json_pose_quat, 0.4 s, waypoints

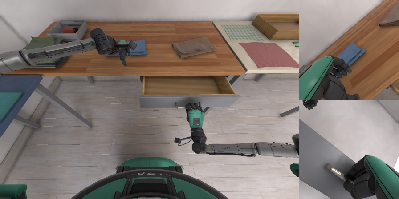R 447 -220 707, 86 -1 -51, 51 2 86, 0, tips 15 40 123, 19 54 125, 4 52 125, -12 57 121, -28 55 108. L 642 123 894, 20 -7 -98, -97 12 -21, 54, tips 15 -12 125, 21 -81 125, 4 -81 125, -13 -82 122, -27 -84 109. Base. Head 0 49. Camera 139 -1 1266, 55 0 -84, 0 -100 0
{"right": {"position": [0.447, -0.220, 0.707], "rotation": [0.356, 0.610, 0.618, 0.345], "gripper": 0.000, "thumb": [0.015, 0.040, 0.123], "index": [0.019, 0.054, 0.125], "middle": [0.004, 0.052, 0.125], "ring": [-0.012, 0.057, 0.121], "little": [-0.028, 0.055, 0.108]}, "left": {"position": [0.642, 0.123, 0.894], "rotation": [0.054, -0.656, 0.747, -0.092], "gripper": 0.054, "thumb": [0.015, -0.012, 0.125], "index": [0.021, -0.081, 0.125], "middle": [0.004, -0.081, 0.125], "ring": [-0.013, -0.082, 0.122], "little": [-0.027, -0.084, 0.109]}, "base": [0.000, 0.000, 0.000], "head": [-0.001, 0.850]}

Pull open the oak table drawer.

{"right": {"position": [0.426, -0.219, 0.710], "rotation": [0.354, 0.611, 0.616, 0.348], "thumb": [0.019, 0.069, 0.109], "index": [0.020, 0.039, 0.118], "middle": [0.005, 0.044, 0.121], "ring": [-0.012, 0.052, 0.119], "little": [-0.026, 0.054, 0.108]}, "left": {"rotation": [0.054, -0.656, 0.747, -0.093], "thumb": [0.015, -0.013, 0.125], "index": [0.021, -0.082, 0.125], "middle": [0.004, -0.082, 0.125], "ring": [-0.013, -0.083, 0.122]}, "head": [-0.003, 0.848]}
